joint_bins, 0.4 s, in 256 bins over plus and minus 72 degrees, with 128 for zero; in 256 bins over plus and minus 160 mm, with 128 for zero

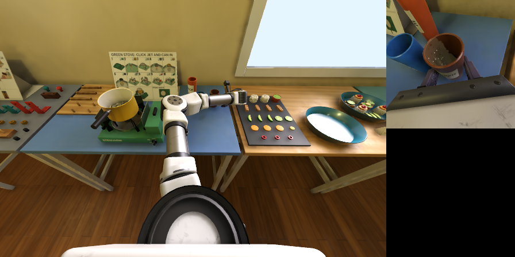R joints -17 90 103 82 142 90 -105, 928 -131 51, 68 45 -57, 56 -83 0, 55. Torso joints 643. Base. Head 0 50. Camera 247 0 570, 64 0 -77, 0 -100 0

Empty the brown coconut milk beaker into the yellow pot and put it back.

128 127 129 127 129 128 128 113 128 128 128 128 128 128
